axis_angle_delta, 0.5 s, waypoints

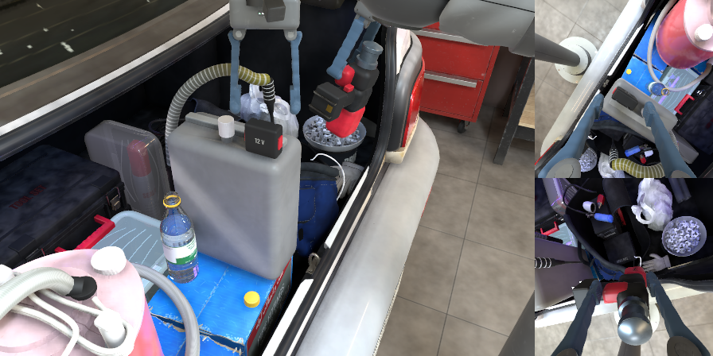R 451 -366 495, 33 3 -94, -41 -90 -17, 86. L 569 -59 560, -3 16 -99, 99 15 0, 78. Camera 440 584 922, 15 -77 -62, -98 -19 0

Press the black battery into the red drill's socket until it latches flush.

right position: -0.1 0.0 0.3; rotation: 0.79 -0.61 0.06 0.4; gripper: 7.0
left position: 0.1 1.1 0.4; rotation: 0.03 0.03 1.00 67.4
